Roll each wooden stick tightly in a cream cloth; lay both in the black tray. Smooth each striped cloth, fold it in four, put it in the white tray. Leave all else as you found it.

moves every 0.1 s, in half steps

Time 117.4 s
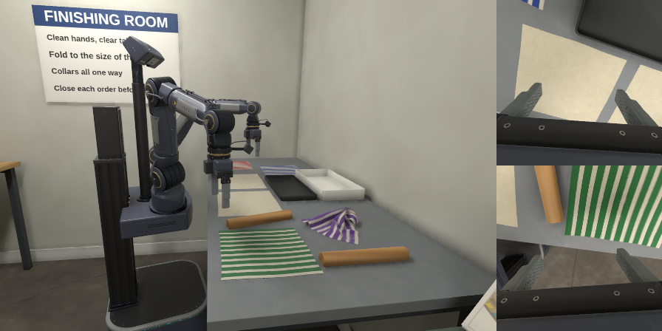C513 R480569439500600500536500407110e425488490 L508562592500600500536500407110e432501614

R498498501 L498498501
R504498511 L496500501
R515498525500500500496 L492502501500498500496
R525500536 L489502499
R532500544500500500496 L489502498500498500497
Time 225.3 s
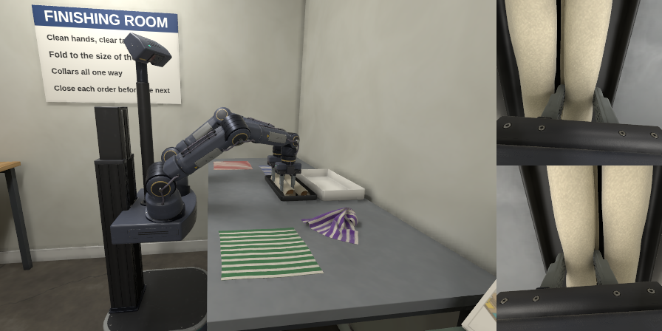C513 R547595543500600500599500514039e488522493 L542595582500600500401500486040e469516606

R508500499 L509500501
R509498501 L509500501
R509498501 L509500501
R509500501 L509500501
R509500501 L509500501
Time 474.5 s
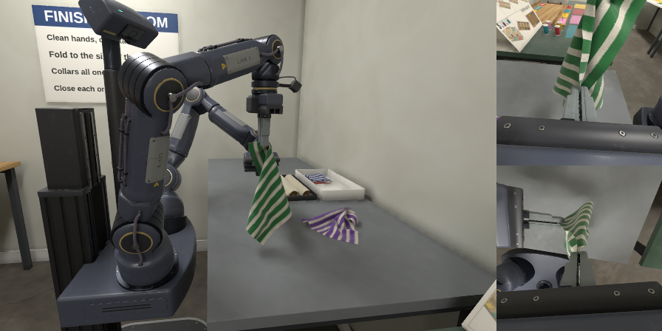C513 R510525426500600500539500408002e458491373 L515554437513538408401500486002e449495528

R497500499500494500500 L496494508504500501500
R497500499500488500500 L495490516509500501500
R498502501500484500500 L493486523513500502500
R500502500500480500500 L493486528513500502500
R500502500500478500500 L491484530515500501500
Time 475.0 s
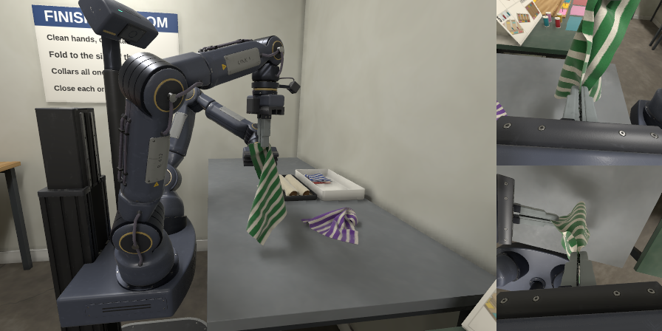C513 R511526426500600500550500413002e458491373 L514552441512545412401500486002e443493527

R500502500500476500500 L491482529518500502500
R498502501500476500500 L492480526520500504500
R500502500499478498500 L493482522520500502500
R499502498499476498500 L492482520520500502500
R499502498500476500500 L491482518522500503500
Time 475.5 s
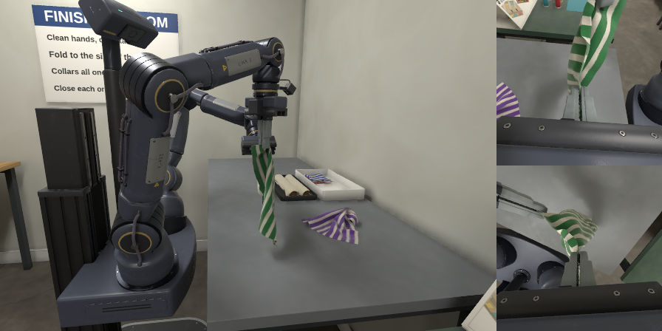C513 R511527426500600500568500427002e458491373 L512547448511560421401500486002e436491525

R501502496500474500500 L493480517525500504500
R501504496500474500500 L493480515527500504500
R501504496500476500500 L493480515527500504500
R501502496500478500500 L494482513525500504500
R499500498500480500500 L495486510518500504500
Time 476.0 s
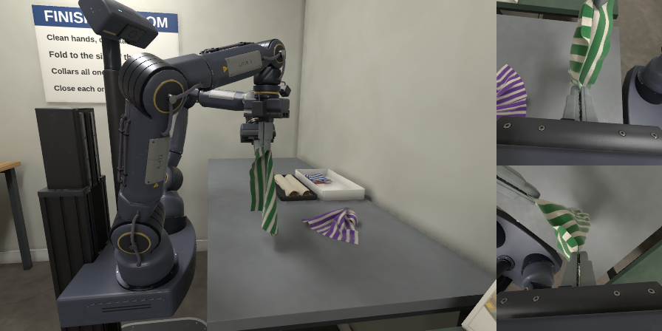C513 R512528424500600500583500445002e458491372 L511542453509578438401500486002e435490523

R499500498500486500500 L494488508513500502500
hold
R497500499500498500500
Re505504496
hold
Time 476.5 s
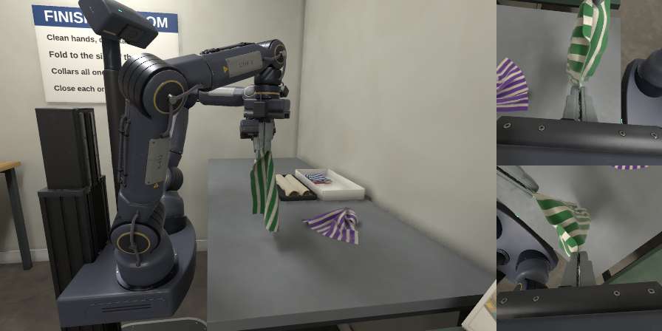C513 R512528424500600500587500450002e458492372 L510540454508582443401500486002e435490523

hold
hold
hold
hold
hold
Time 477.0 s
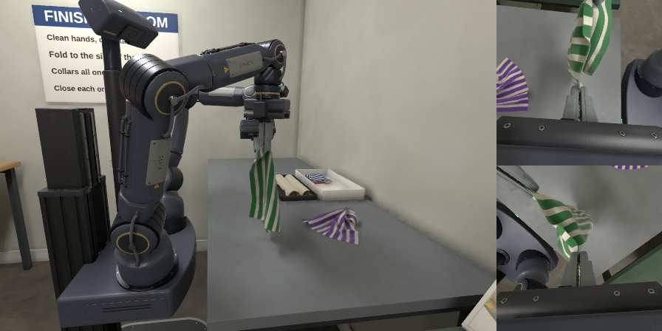C513 R512528424500600500587500450002e459492372 L510540454508582443401500486002e435490523

hold
hold
hold
hold
hold
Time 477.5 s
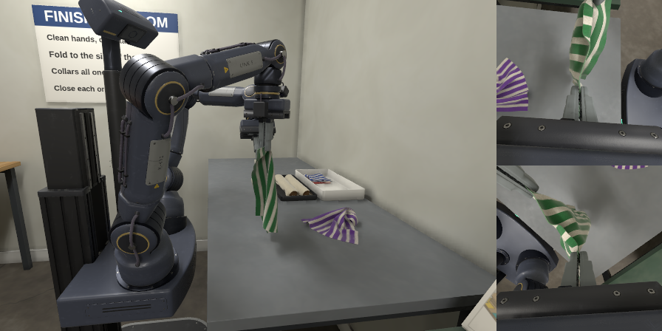C513 R512528424500600500587500450002e459492372 L510540454508581443401500486002e435490523

hold
hold
hold
hold
hold
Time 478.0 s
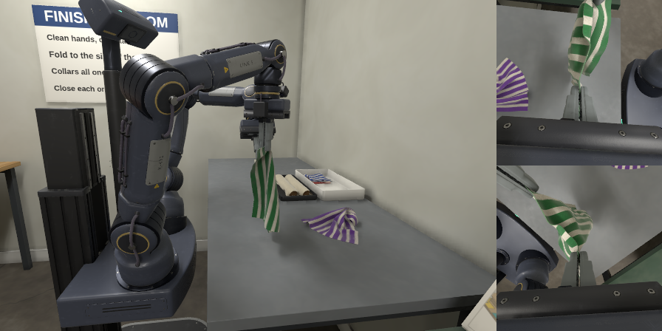C513 R512528424500600500587500450002e459492372 L510540454508581443401500486002e435490523

hold
hold
hold
hold
hold
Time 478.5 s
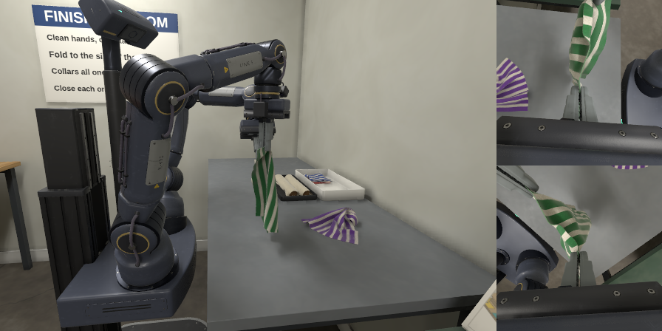C513 R512528424500600500587500450002e459492372 L510540454508581443401500486002e435490523

hold
hold
hold
hold
hold
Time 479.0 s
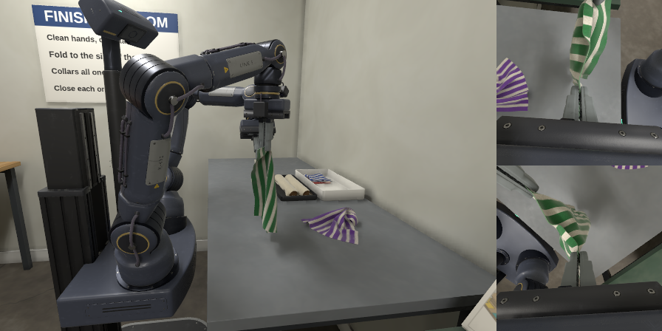C513 R512528424500600500587500450002e459492372 L510540454508581443401500486002e435490523

hold
hold
hold
hold
hold
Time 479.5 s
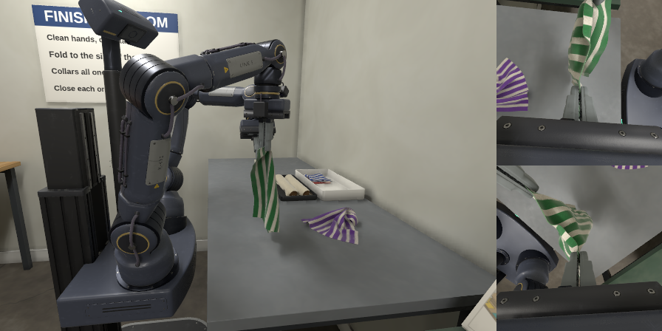C513 R512528424500600500587500450002e459492372 L510540454508581443401500486002e435490523

hold
hold
R498498501500492500500 L496494501507500502500
R500500500500486500500 L497490503513500502500
R501500497499480498500 L498488505520500502500
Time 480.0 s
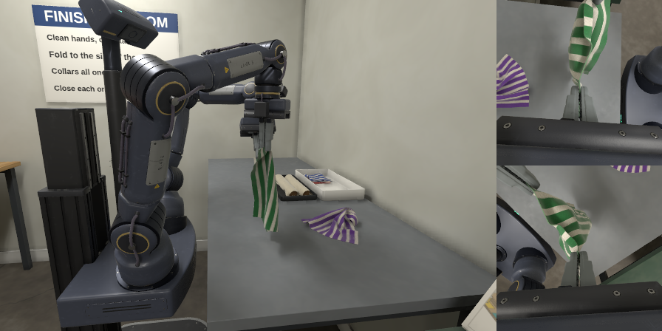C513 R512528424500600500590500456002e459492372 L510539454507585448401500486002e436490522

R499500498499476498500 L496486508524500502500
R499498498500472500500 L494482506527500504500
R499498498500468500500 L494480508527500506500
R499500498500468500500 L494480508529500505500
R501500497500468500500 L494480508528500503500
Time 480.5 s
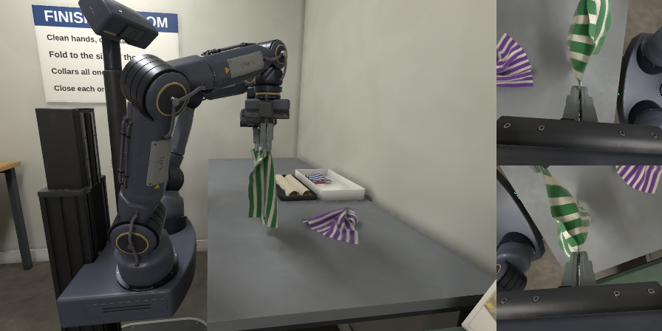C513 R513528424500600500599500483002e459492371 L509534457504596472401500486002e442490517

R501500497500470500500 L494480508528500503500
R499500498500470500500 L495480510529500505500
R499500498500472500500 L494482508527500504500
R499500498500476500500 L494484508522500503500
R499498498500480500500 L496486506518500502500
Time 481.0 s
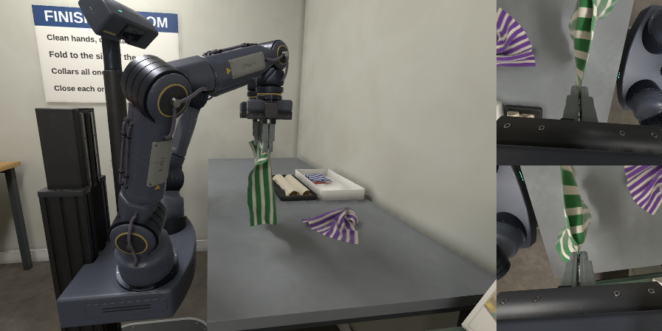C513 R513529423500600500600500509002e460493371 L508529459501600495401500486002e448490510

R500498500500486500500 L498488505513500502500
R498498501500492500500 L497494503509500501500
hold
hold
hold
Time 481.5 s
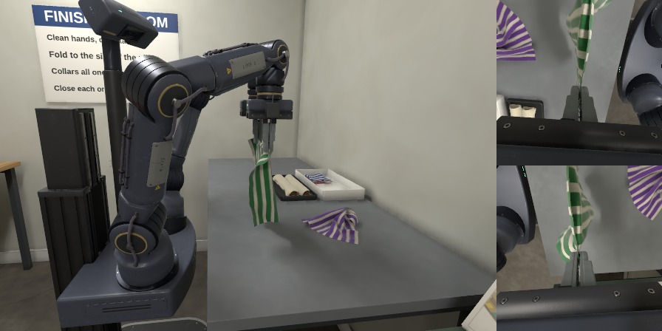C513 R513528423500600500599500514002e460493371 L508528459500600501401500486002e450490507

hold
hold
hold
L499500503
hold
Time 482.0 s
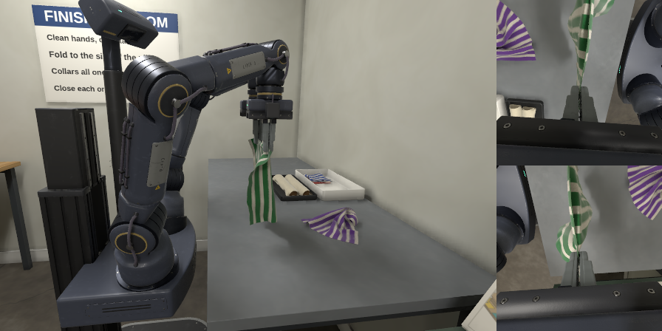C513 R513528423500600500599500514002e460493371 L508529459500600500401500486002e450490507

hold
L496498501
hold
hold
hold
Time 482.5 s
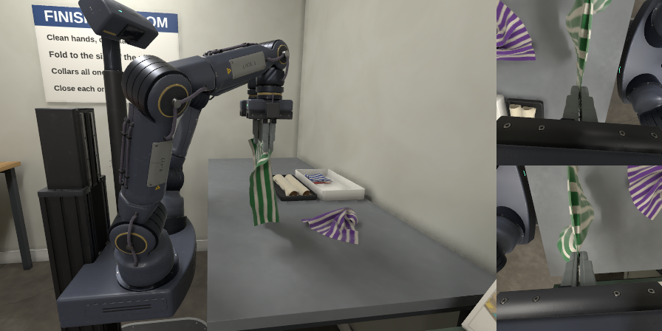C513 R513528423500600500599500514002e460493371 L508529459500600500401500486002e450490507

hold
hold
hold
hold
hold
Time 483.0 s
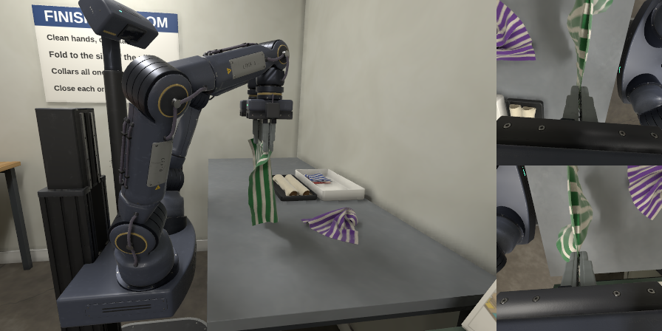C513 R513528423500600500599500514002e460493371 L508529459500600500401500486002e450490507

hold
hold
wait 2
R511500490501500496500 L510500492499500498500
R525502479500500494500 L524500483501500496500
R535502471501500491500 L535502478501500491500
